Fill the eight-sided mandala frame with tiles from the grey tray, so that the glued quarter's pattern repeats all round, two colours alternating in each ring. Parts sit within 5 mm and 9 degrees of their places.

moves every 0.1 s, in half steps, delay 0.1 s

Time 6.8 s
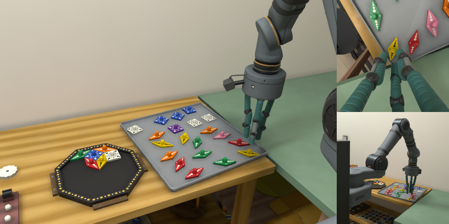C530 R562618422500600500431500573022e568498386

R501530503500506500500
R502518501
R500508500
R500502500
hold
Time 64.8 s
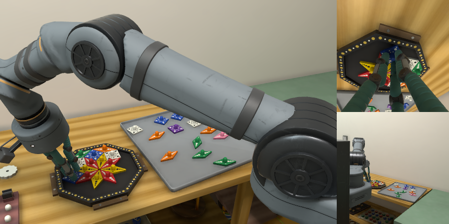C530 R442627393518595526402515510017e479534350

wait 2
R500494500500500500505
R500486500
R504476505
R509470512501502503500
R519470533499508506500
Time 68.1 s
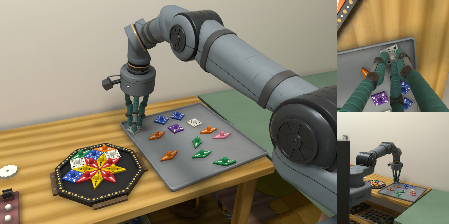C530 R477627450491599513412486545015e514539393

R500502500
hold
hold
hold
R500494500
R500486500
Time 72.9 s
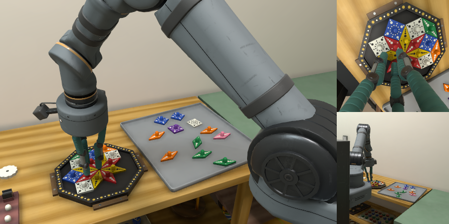C530 R458618394495599516434485574022e498507355

R547498588501508503500
R547500588501510503500
R548502586501510503500
R550500587501510503500
R550500587501510503500
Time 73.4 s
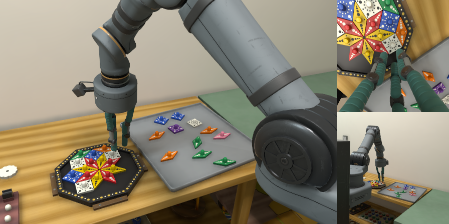C530 R471618418494599516441484579022e507510370

R550500587501510503500
R548500589500510504500
R548500589500510504500
R550500587501510503500
R548500586501508503500
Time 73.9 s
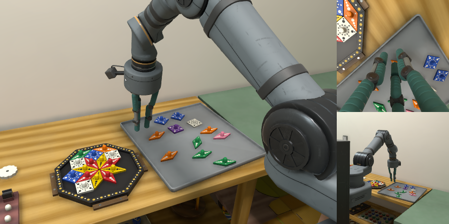C530 R485618442493598516449483584022e517518385

R547502588501508503500
R546506585501510503500
R539512574502508504500
R531514559503506502500
R519514538502504501500
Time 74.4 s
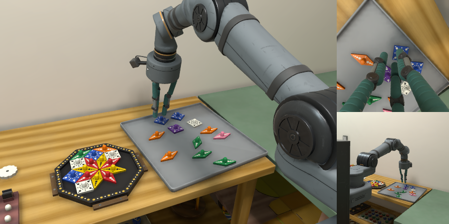C530 R497620463492598517456482588022e526533398

R509514520
R502512508
R498506503
R499502502
hold
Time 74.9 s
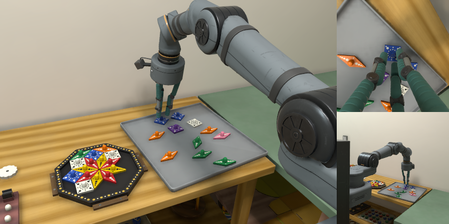C530 R498623465492598517457481588022e527537400

hold
hold
R499512502
R498524503500500500495
R498522503
R499514502
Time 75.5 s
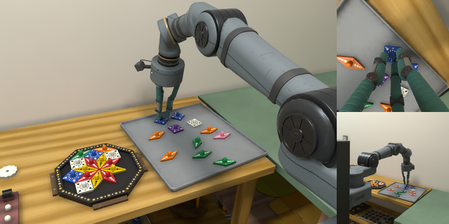C530 R498626466492598517457481588019e527540401

hold
R500502500
hold
R500502500500500500492
hold
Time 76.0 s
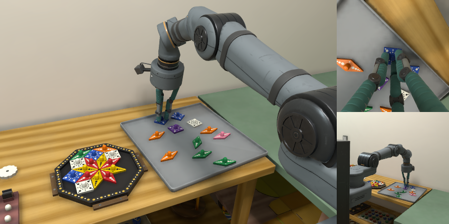C530 R498627466492598517457481588016e527541401

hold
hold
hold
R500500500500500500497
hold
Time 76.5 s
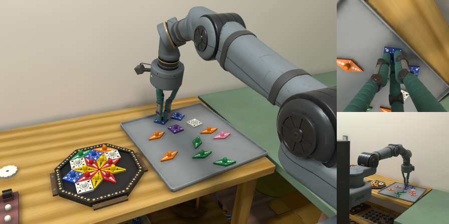C530 R498627466492598517457481588011e527541401

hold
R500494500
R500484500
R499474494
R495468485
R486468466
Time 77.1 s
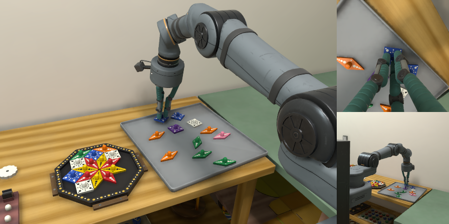C530 R498624466492598517457481588011e527538400

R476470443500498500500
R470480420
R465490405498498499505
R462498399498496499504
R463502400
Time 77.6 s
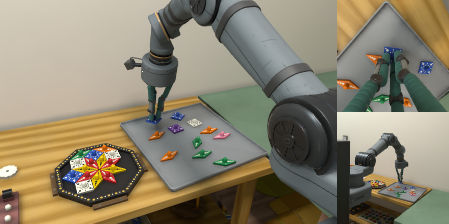C530 R491618449491598518456480587011e522519389

R463502400498498499500e474456446
R463502400498496499500
R463502400
R460500398496496500500
R459500399
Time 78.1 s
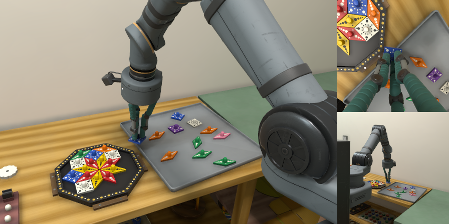C530 R479618419490598517453480586011e512505369

R462502401498498499500
R464504402500496500500
R463506404
R467512416498498499500
R474518432498498499500
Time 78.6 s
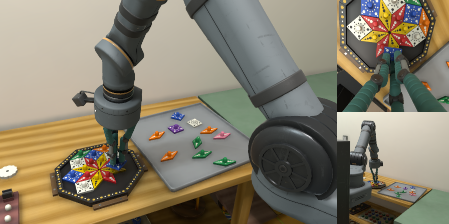C530 R468619392490598517450481585011e504501353

R483518459
R491516480
R499514494
R500510500
hold
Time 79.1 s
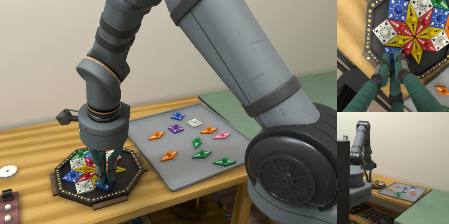C530 R465623384490598516450481584011e500503351

hold
R500500500
hold
R500502500500498500500
R499508497
R499514497502496501500
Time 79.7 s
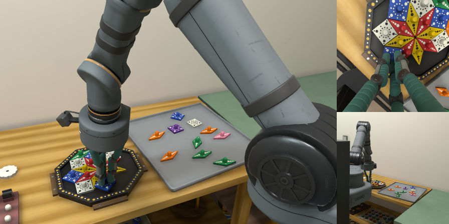C530 R465624384490598516449481584011e500503351

R500514500
R499510502500500500510
R499504502500502500507
R500500500500500500500
hold
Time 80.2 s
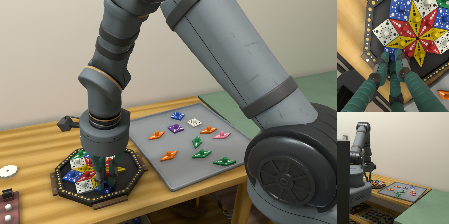C530 R465626384489598516448480583021e499505351

hold
hold
hold
hold
R500494500500500500504
R502486501
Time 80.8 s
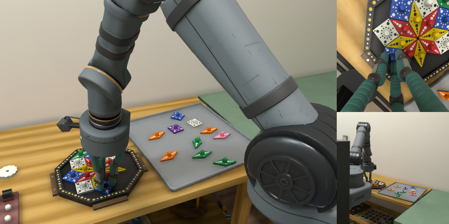C530 R465626384489598516448481583018e499505351

R504478505
R509472512
R523472528499498497500
R536476548498494496500
R549484568495492497500
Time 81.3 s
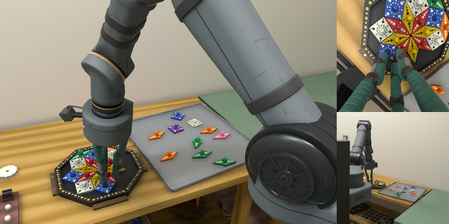C530 R469620389490598516446481582022e505501354

R559492579495492497500
R563498584496492495500
R565500585498490496500
R565500585498490496500
R565500585496492495500
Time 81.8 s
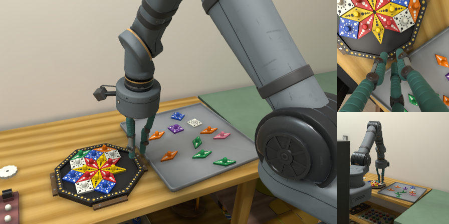C530 R485618410493599512439486578022e517503371

R565500585496492495500
R564502582498490496500
R566500583498490496500
R565500585497492498500
R564500587497492498500
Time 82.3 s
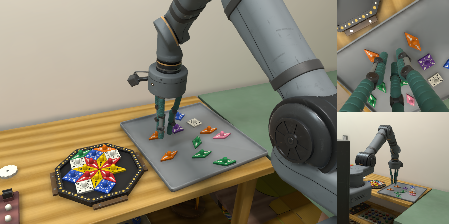C530 R503618433496600507432492573022e529511387

R565502585498490496500
R563504584498490496500
R560506582498492496500
R554510573498494496500
R541514559498494499500
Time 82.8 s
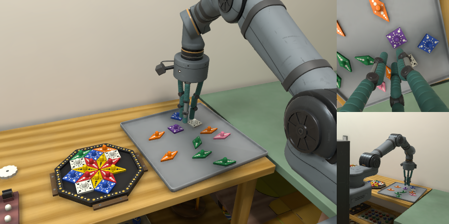C530 R521619456499600502426498568022e540528402

R525516536500496500500
R512514519
R502510508
R500508504
hold
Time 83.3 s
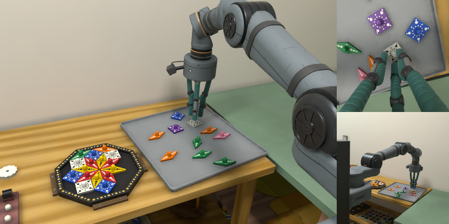C530 R526623462499600501425499566022e542536406

hold
hold
R501504503
R501508506
R501514506
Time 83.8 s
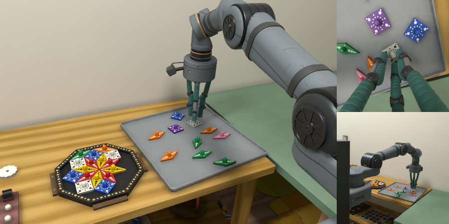C530 R526624463499600502425498566022e542537406

R501518503
R500514500
R500508500500500500487
R500504500
R500504500
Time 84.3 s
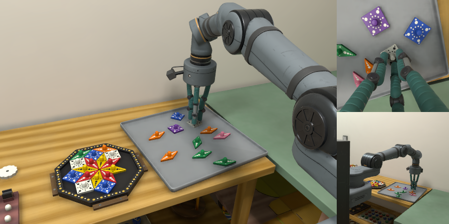C530 R526627463499600502425499566014e542540407

hold
hold
R500494500
R500484500500500500497
R498474496
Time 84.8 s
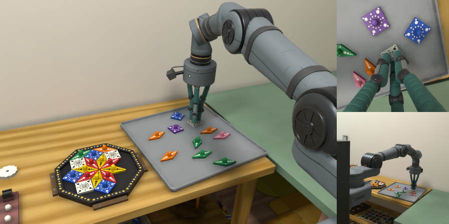C530 R526626463499600502425498566011e542539407

R491468488
R476466471500504500500
R464470452500506500500
R449480433498506499500
R442490419498508499500
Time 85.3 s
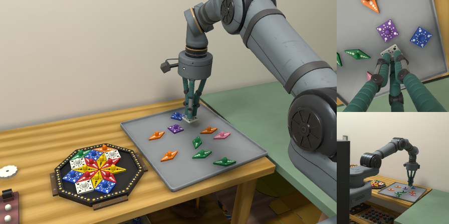C530 R519618454499600502427498569011e537524400

R438498414500510500500
R438500414500510500500
R438500414498510499500
R438500414498510499500
R438500414497508501500
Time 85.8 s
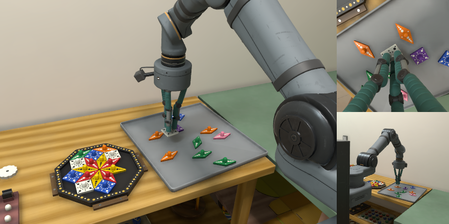C530 R501618431500600503434498575011e525511385

R438500414497508501500
R438500414498510499500
R437500416498510499500
R437504416498508499500
R440508418499508502500
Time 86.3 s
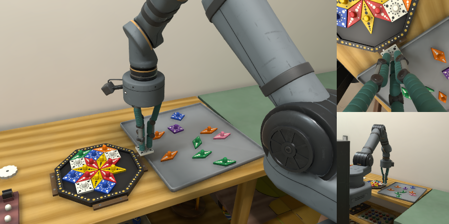C530 R484618407500600502441498581011e513506371

R448512428499508502500
R458514443498506499500
R474518465
R487518483499502502500
R497514493
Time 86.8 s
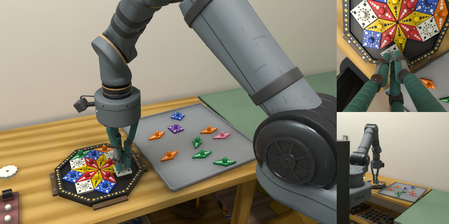C530 R474622394500600501445499583011e505507364

R500508500
hold
hold
R500500500
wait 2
R500508500501498498500
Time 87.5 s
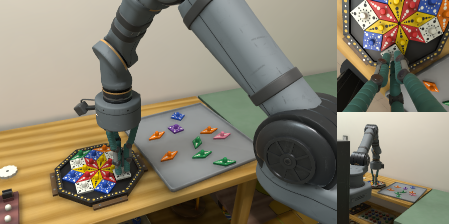C530 R474623394499600501445498583011e505508364

R501516498
R499516497503498499500
R500510500503498499507
R500504500500500500500
hold
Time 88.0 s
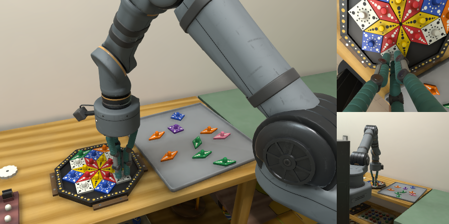C530 R474626394500600503444498583014e503509364

hold
hold
R500500500
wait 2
R500494500500500500504
R500486500
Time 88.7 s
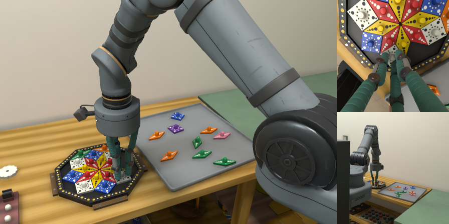C530 R474626394500600502444498583020e503509364

R504476505
R508472514
R515472533502502501500
R525474555503504502500
R537484577505504503500
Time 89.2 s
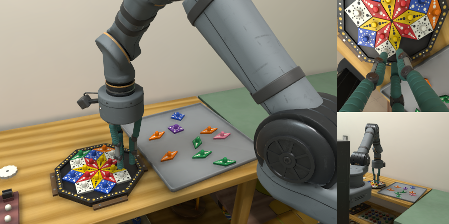C530 R477619401499600504445496583022e508506366

R545492591505504503500
R547498595505506503500
R546500597505506503500
R546500597507504504500
R548500598507504504500
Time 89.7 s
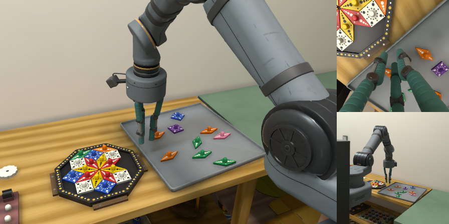C530 R490618427496600508449491586022e519510380

R546500597507506504500
R544500596508506503500
R546500597508504503500
R546500597507504504500
R545504598507506504500
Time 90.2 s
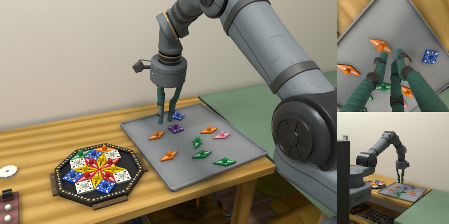C530 R503618453494599514453485587022e529520393

R541506594507506504500
R537510581507504504500
R530512566507502504500
R518514544505502503500
R507514523
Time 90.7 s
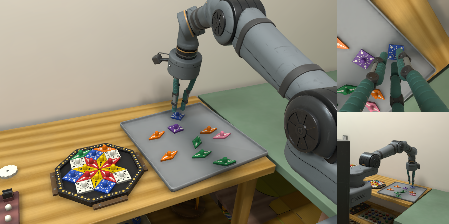C530 R512621472491598518457480588022e536536404

R501512510
hold
R499502502
R500502500
hold
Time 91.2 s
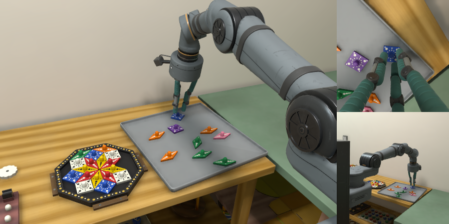C530 R512623473491598519457479588022e537538405

hold
R500512500
R502522501500500500495
R502522501
R499514502
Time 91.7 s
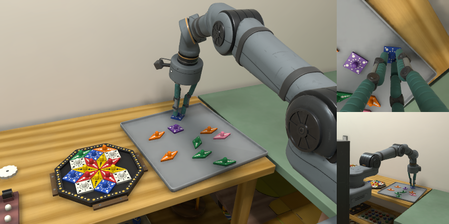C530 R513627474491598519457479588017e537540405

hold
hold
R500500500500500500492
hold
R500502500
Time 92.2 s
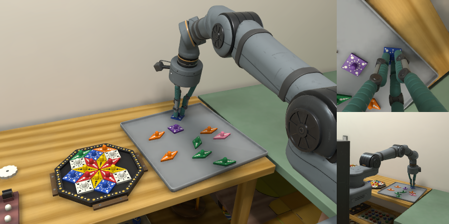C530 R512627474491598519457479588012e537541405

hold
hold
R500502500500500500497
hold
hold
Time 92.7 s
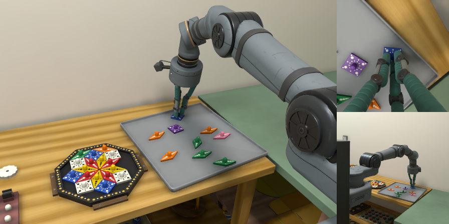C530 R512627474491598519457479588011e537541405

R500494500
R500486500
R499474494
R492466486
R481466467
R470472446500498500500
